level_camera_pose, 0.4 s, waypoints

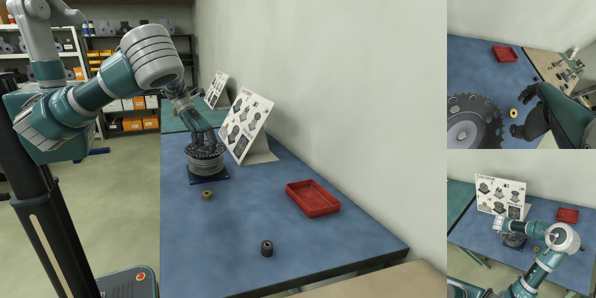R -78 323 725, 0 100 1, 74 0 -67, 52, tips 15 13 125, 24 80 125, 7 80 125, -10 40 66, -22 39 60. Base. Camera 480, -1 41 91, 100 3 0
R480581431500600501574500433052t500500500i500500500m500500500r500500500l500500500 B500500500

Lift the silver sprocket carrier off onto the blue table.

R479578453500600501586500449052
